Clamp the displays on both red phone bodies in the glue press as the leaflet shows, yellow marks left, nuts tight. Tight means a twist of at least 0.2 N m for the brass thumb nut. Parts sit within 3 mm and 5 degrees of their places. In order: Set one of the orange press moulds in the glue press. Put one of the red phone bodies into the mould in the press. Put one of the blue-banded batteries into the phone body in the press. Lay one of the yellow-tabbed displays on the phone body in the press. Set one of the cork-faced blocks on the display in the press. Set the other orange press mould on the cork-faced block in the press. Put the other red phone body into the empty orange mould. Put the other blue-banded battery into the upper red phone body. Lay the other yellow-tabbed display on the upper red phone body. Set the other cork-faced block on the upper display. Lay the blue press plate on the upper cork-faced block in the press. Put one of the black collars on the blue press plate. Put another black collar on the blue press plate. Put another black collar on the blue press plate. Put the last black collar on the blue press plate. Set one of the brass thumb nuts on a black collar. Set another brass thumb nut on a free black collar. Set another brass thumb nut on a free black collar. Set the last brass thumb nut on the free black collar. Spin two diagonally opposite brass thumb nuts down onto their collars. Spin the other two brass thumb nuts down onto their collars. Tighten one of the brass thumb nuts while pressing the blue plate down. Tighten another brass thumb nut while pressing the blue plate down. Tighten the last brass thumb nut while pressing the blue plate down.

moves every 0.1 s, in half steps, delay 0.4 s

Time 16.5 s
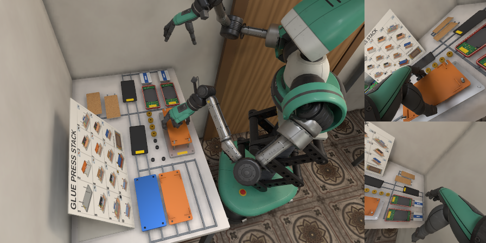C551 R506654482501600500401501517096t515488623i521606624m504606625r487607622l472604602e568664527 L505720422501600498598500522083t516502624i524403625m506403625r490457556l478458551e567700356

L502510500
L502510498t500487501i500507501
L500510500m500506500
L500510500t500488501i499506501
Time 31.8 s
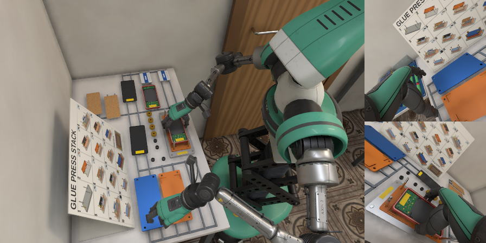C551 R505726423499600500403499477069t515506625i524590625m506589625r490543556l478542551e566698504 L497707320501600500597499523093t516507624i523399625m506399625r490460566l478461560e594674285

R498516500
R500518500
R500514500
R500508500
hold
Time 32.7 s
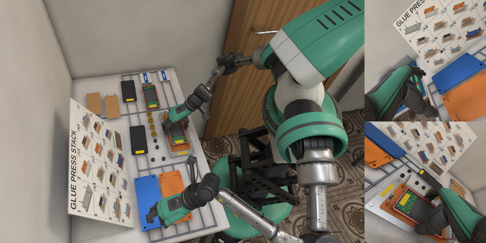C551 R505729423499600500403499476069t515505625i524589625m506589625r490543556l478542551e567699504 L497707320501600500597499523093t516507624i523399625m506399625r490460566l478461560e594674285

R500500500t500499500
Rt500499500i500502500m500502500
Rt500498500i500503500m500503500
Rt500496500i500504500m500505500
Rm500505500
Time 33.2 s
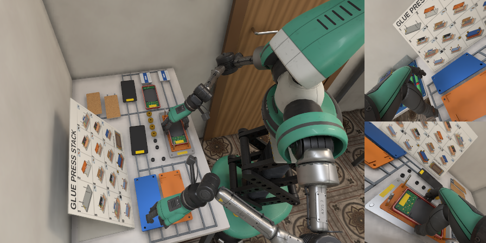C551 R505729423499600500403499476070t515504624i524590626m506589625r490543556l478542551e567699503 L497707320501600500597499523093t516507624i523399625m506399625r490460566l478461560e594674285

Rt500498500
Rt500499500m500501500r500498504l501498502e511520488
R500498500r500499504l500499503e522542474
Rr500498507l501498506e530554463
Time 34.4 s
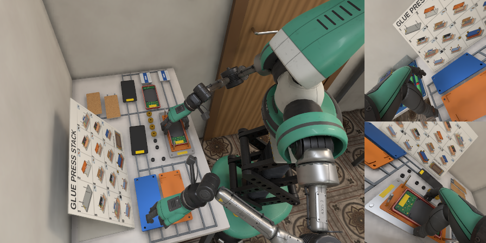C551 R505729423500600499403500476082t515498624i524595626m506596625r490541564l478540557e576713492 L497707320501600500597499523093t516507624i523399625m506399625r490460566l478461560e594674285

R500486500t500505500i500496500m500494500
R500466502
R500438502t500505500i500496500m500495500
R501414506502500500500t500502500i500499500m500499500
R495420534t500507500i500497500m500496500r500500499l500501499
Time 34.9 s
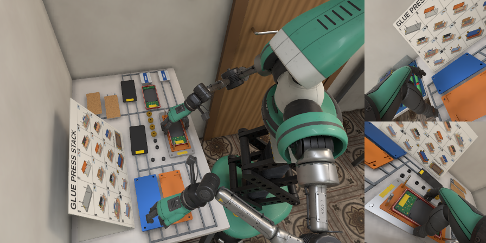C551 R505729423500600500403500476081t515499624i524595626m506595625r490540566l479539559e576713492 L497707320501600500597499523093t516507624i523399625m506399625r490460566l478461560e594674285

R488448571504500501500t500501500i500498500m500500501r499500500l500501500
R485478599504500501500i500499500
R483494609504500501500m500501500r500500501l500500501
R482502611504500501500
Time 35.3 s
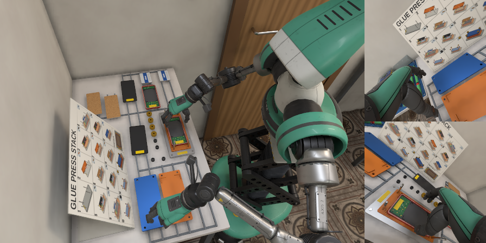C551 R504715424499600500403499476071t515504624i524590626m506589625r490540566l479539559e571711491 L497707320501600500597499523093t516507624i523399625m506399625r490460566l478461560e594674285

R480506610504500501500
R481512608504500501500
R481518608504502501500
R483520609504502501500
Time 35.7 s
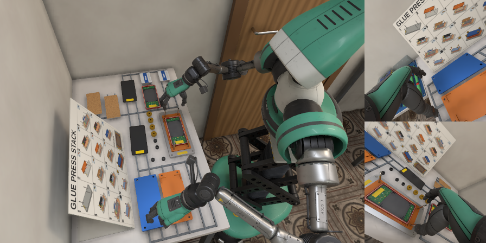C551 R501711445499600503403499476068t515505624i524589626m506589626r490540566l479539559e574707501 L497707321501600500597499523093t516507624i523399625m506399625r490460566l478461560e594674285

R483520607504500501500
R481522606504500501500
R481522606504500501500
R481522608506500501500
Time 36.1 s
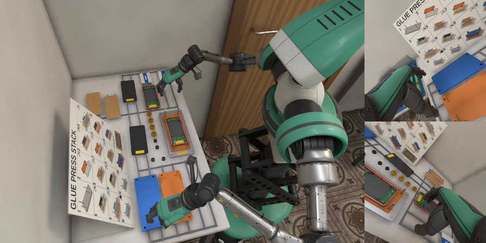C551 R497713468498600505403499477069t515505624i524589626m506589625r490540566l479539560e583704512 L497707320501600500597499523093t516507624i523399625m506399625r490460566l478461560e594674285

R481522608
R483522605504502501500
R485522599504502501500
R487524577504500501500
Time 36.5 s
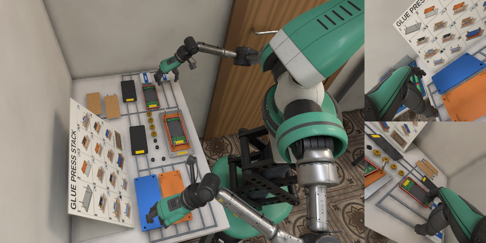C551 R493718491498600508403500476069t515505624i524589626m506589625r490540566l479539560e591700520 L497707320501600500597499523093t516507624i523399625m506399625r490460566l478461560e594674285

R490524549
R495516524
R498508508
hold
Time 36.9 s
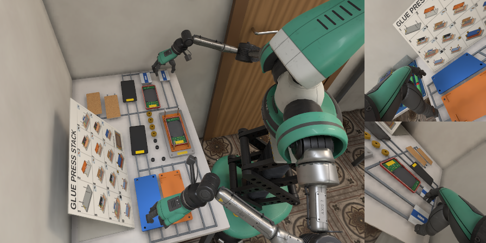C551 R490723513498599510403500477069t515505624i524589626m506589625r490540566l479539560e594697524 L497707320501600500597499523093t516507624i523399625m506399625r490460566l478461560e594674285

hold
hold
hold
R503510495496500499500
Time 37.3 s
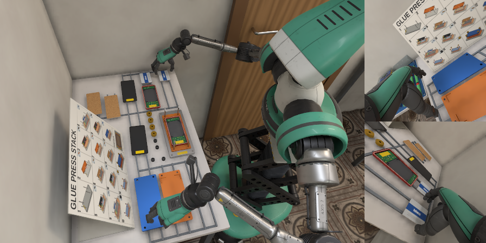C551 R489726518497599511403500477069t515505624i524589626m506589625r490540566l479539560e594697524 L497707320501600500597499523093t516507624i523399625m506399625r490460566l478461560e594674285

R504520491490500498500
R504526493490500498500
R501524496492500498500
R500522498
R500518498
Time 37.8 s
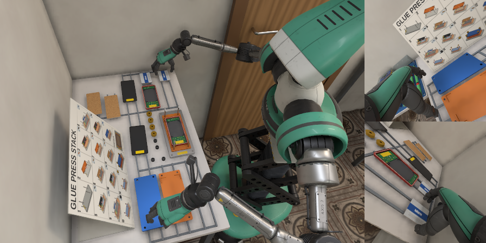C551 R489727517498600509403500477069t515505624i524589626m506589625r490540566l479539560e595697524 L497707320501600500597499523093t516507624i523399625m506399625r490460566l478461560e594674285

R502510500
R502504500
hold
hold
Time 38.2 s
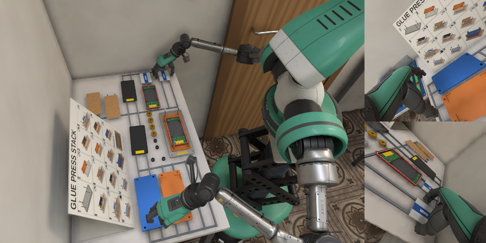C551 R489732516499600504403500477069t515505624i524589626m506589625r490540566l479539560e595699523 L497707320501600500597499523093t516507624i523399625m506399625r490460566l478461560e594674285

Rt500503500i500498500m500497500
Rt500508500i500492500m500492500
Rt500501500i499500500m500499500
Rt500506500i500498500m500498500r500500499l500500499
Rt500510499i500496499m500496499r500500497l500500497
Rt501513499i500493500m500493499l501500497
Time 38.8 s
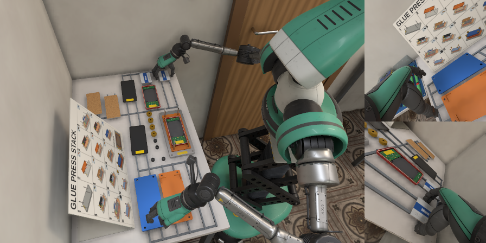C551 R490733516499600504403500477068t515505624i524589626m506588625r490540566l479539560e596699523 L497707320501600500597499523093t516507624i523399625m506399625r490460566l478461560e594674285

Rt501511499i500493500m500493499r500500497
Rt500510499i500494500m500493499r500500497l501501498
Rt500510499r500500497l501500498
Rt500511499i499494500r500500497l500500498
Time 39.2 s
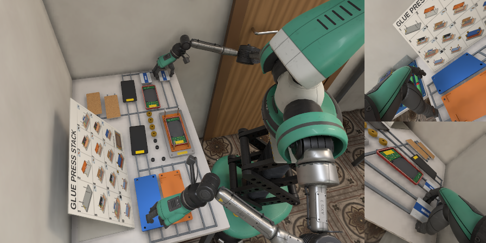C551 R490733516499600504403500477060t515510624i523586626m506585625r490540566l479539559e596699523 L497707320501600500597499523093t516507624i523399625m506399625r490460566l478461560e594674285

Rr500500497l500500498
R500496500
R500482498r500501497l500501498
R501464494
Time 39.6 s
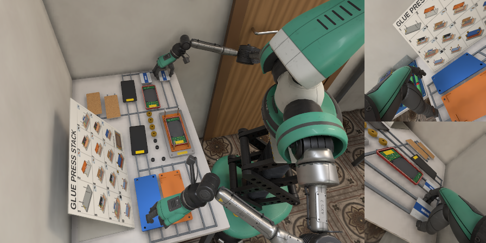C551 R490733516499600504403500477052t515515624i524582625m506581625r490540561l479540555e596699523 L497707320501600500597499523093t516507624i523399625m506399625r490460566l478461560e594674285

R503450472
R509448445i500495499r499501499l500501499
R514456419
R517466403
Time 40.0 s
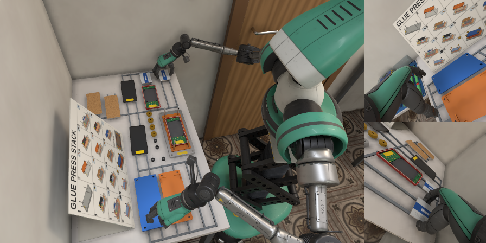C551 R490731516499600504403500477052t515514624i523581626m506581625r490540558l479540553e595699523 L497707320501600500597499523093t516507624i523399625m506399625r490460566l478461560e594674285

R519472396r500501499l500501499
R519474396
R519474396
R518474398
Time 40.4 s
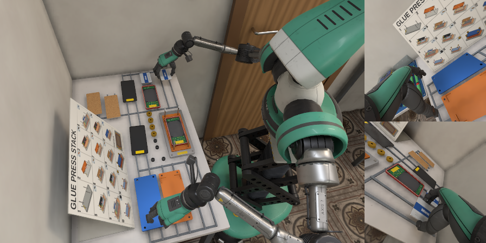C551 R492722503499600505403500477052t515514624i524581625m506581625r490541557l478541552e594698523 L497707320501600500597499523093t516507624i523399625m506399625r490460566l478461560e594674285

R517474395
R517474395
R519476396
R519482396
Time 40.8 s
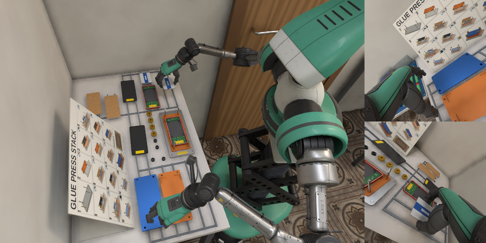C551 R495716480499600505403500477052t515514624i524581625m506581625r490542556l478542551e590701519 L497707320501600500597499523093t516507624i523399625m506399625r490460566l478461560e594674285

R519490394
R519494394
R519496394
R518500398
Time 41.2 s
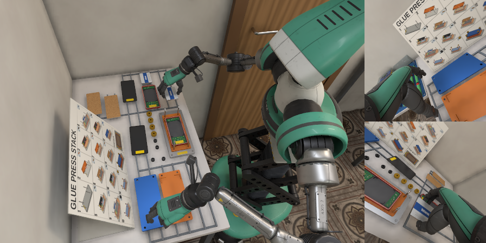C551 R499711458499600505403500477052t515514624i524581625m506581625r490542556l478542551e581704511 L497707320501600500597499523093t516507624i523399625m506399625r490460566l478461560e594674285

R515514413
R510532437
R507548467
R504558491
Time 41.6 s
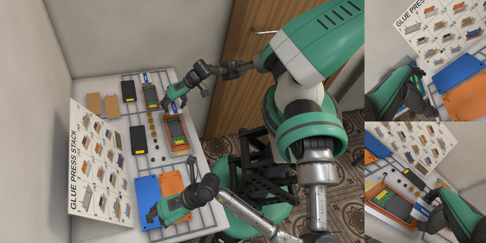C551 R502710438499600505403500477052t515514624i524581625m506581625r490542556l478542551e571706499 L497707320501600500597499523093t516507624i523399625m506399625r490460566l478461560e594674285

R502556500
R500542502
R500522500
hold
